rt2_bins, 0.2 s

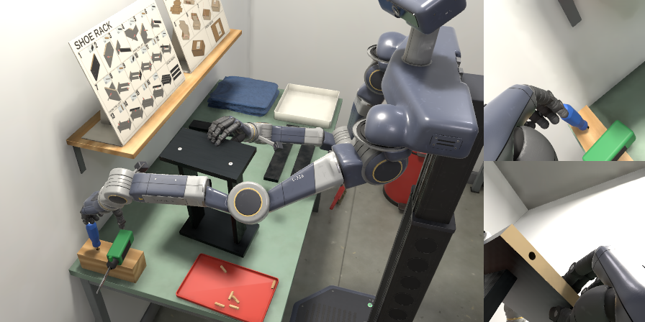R 507 86 381, 43 89 -15, 2 16 99, 9, tips 16 33 124, 21 57 125, 5 57 124, -13 57 121, -27 56 109. L 742 329 241, 0 -11 -99, -98 19 -2, 66, tips 15 -6 124, 21 -87 125, 4 -87 126, -12 -88 121, -27 -90 109. Base. Camera 153 1005 1093, 23 -75 -62, -96 -30 0

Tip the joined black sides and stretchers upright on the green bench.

0 129 114 133 120 129 131 255 128 128 128 128 128 128 128 128 128 128 128 128 128 128 128 129 129 127 128 128 128 80 128 128 128 128 128 128 128 128 128 128 128 128 128 128 128 128 128 128
